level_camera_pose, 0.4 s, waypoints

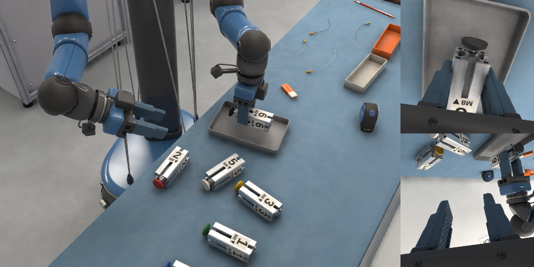R -92 671 662, 86 50 14, -15 -1 99, 44. L 123 813 837, -1 100 0, 41 0 91, 40. Camera 870, 0 73 69, 100 0 0
R477668415586550514485499599044 L531703459499600500541500591040

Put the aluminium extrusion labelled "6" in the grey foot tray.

R477668415586549514485499599044 L531709459501600500541500591030
